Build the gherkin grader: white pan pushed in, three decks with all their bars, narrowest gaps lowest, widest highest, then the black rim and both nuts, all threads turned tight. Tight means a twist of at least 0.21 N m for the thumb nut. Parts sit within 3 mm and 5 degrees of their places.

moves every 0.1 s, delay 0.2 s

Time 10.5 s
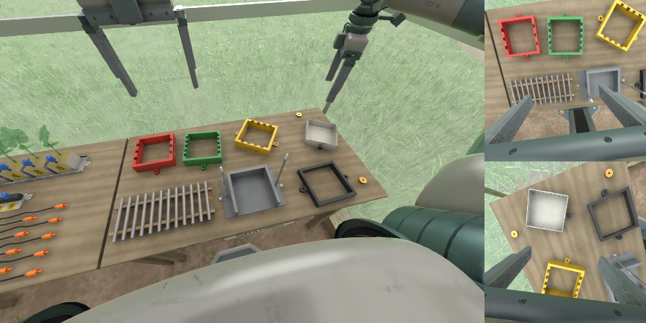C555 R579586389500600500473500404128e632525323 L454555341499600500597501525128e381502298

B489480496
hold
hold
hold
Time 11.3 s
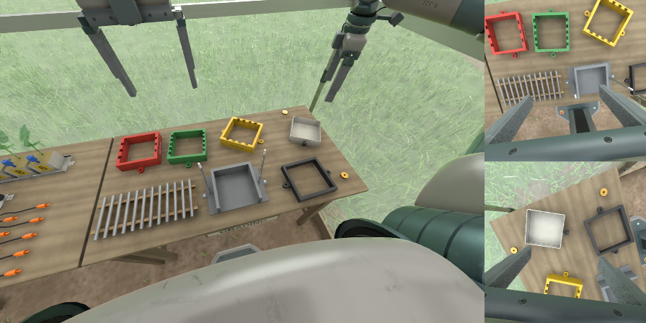C555 R579586389500600500473500404128e634525323 L455556341500600500597500525128e383502298

hold
hold
hold
hold
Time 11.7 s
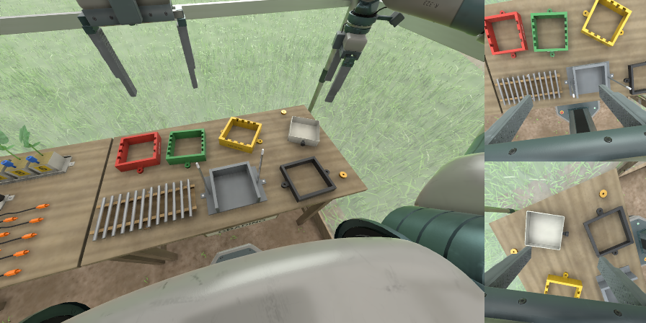C555 R579586389500600500473500404128e633525323 L454556341500600500597500525128e382502298

hold
R500518498500500500460 L487513496
R499538499500500500460 L473528494
R499557498500500500460 L459542492
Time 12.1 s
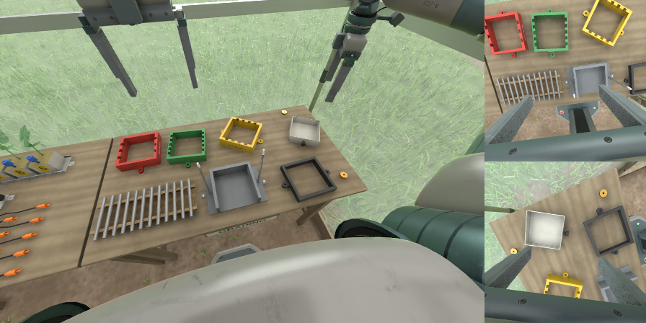C555 R579587389500600500473500404128e633526323 L454556341500600500597500525128e382502298

R498566499500500500462 L454548491
R499570498e501524505 L452551490e460534480
R501572498e499523506 L451552490e461534477
R501573497e497525508 L451553489
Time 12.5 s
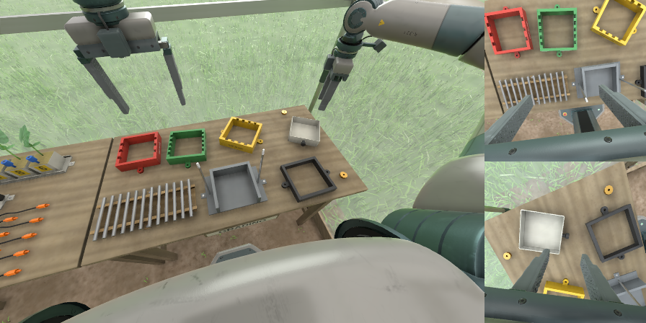C555 R579604389500600499473500404060e634531324 L443569339500600500597500525128e373510294

R501573498e495525509 L452552489
R500574498e493525510 L458546491
R500572499 L465537492
R500563499 L477522495
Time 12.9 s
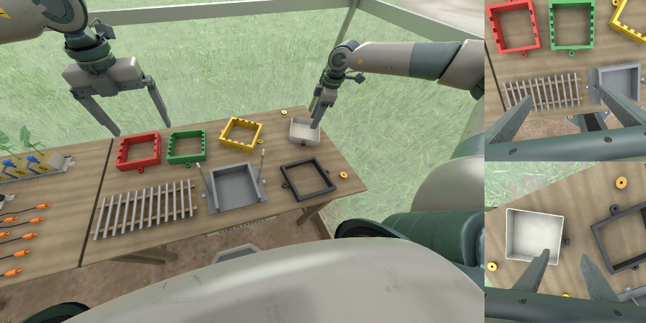C555 R579630389500600499473499404060e633541327 L426587336500600500597500525128e358523284

R501550498 L488511496
R501532498
hold
hold
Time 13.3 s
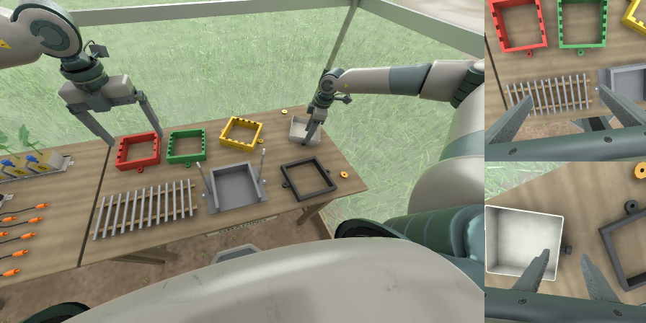C555 R580647389500600499473499404060e631546329 L420592335500600500597500525128e355527281

hold
hold
hold
hold
hold
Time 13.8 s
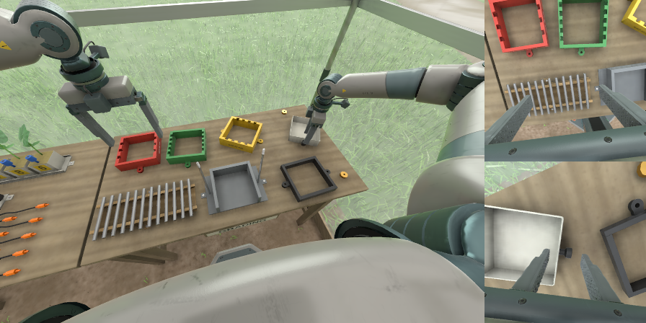C555 R579649389500600500473500404060e631548329 L420593335500600500597500525128e354527281

hold
L499498498
hold
hold
L500499498
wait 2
R499513500
R499526500
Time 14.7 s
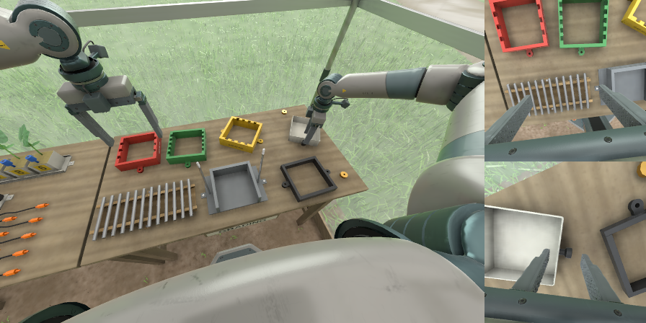C555 R580649389500600500473500404060e631548329 L420592335500600500597500525128e354527281

R499535500
R498533500501500500500
R499523499
R499512499
